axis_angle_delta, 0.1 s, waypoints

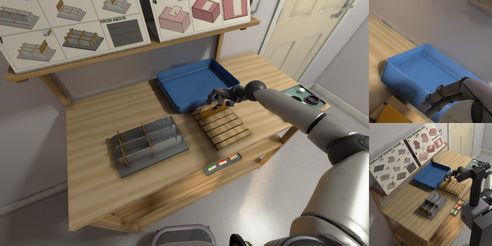R 596 -157 85, -2 37 -93, 91 40 14, 20, tips 12 23 105, 20 56 106, 5 56 106, -9 34 55. Base. Head -4 53. Camera 125 -7 589, 60 -4 -80, -7 -100 0

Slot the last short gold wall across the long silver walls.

position: -0.3 -0.2 -2.3; rotation: -0.02 -0.97 -0.25 0.1; gripper: 1.8; thumb: 0.1 0.1 0.0; index: 0.0 -0.1 0.0; middle: 0.0 -0.1 0.0; ring: 0.0 0.0 0.0
base: 0.0 0.0 0.0
head: -0.5 -0.1
